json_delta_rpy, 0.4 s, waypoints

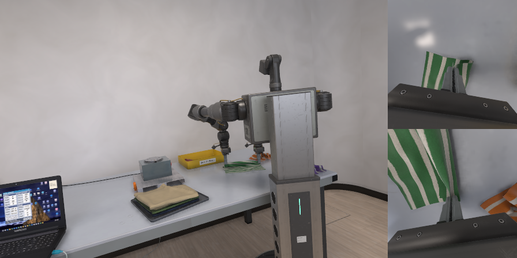R 506 6 32, 0 0 -100, 100 0 0, 2. L 463 271 61, 0 0 -100, 100 0 0, 3. Base. Camera -1228 448 545, 99 2 -12, 1 -99 -11

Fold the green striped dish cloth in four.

{"right": {"position": {"x": -6.4, "y": -0.7, "z": -7.3}, "rotation": {"roll": -0.1, "pitch": 0.2, "yaw": 0.0}, "grip": 0.00}, "left": {"position": {"x": -16.2, "y": 1.5, "z": -25.1}, "rotation": {"roll": 0.0, "pitch": 0.0, "yaw": 0.1}, "grip": 0.05}, "base": {"forward": -0.1, "left": 0.0, "turn_left": 0.0}}
